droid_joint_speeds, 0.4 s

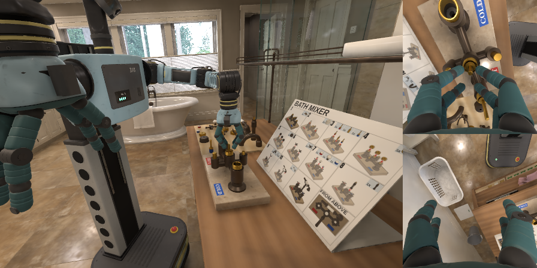R joints -36 85 63 116 -82 115 114, 345 -429 304, 0 0 -100, 0 100 0, 112, tips 19 -66 131, 19 66 131, -19 66 131, -19 -66 131. L joints 80 18 -84 85 79 -92 70, 490 29 139, 1 0 -100, -100 -7 -1, 19, tips 19 17 131, 19 -18 131, -19 -16 131, -19 17 131. Torso joints 650. Base. Camera 586 -578 416, -30 89 -36, 95 29 -7

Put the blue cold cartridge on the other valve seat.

[0.00, 0.00, 0.00, 0.00, 0.00, 0.00, 0.00, 0.00, 0.000, 0.000, 0.000, 0.000, 0.000, 0.000, 0.000, 0.000, 0.000, 0.000, 0.000, 0.000, 0.09, 0.28, 0.14, 0.45, 0.14, -0.20, 0.16, 0.83, 0.000, 0.000, 0.000, 0.000, 0.000, 0.000, 0.000, 0.000, 0.000, 0.000, 0.000, 0.000, 0.000, 0.000, 0.000, 0.000]
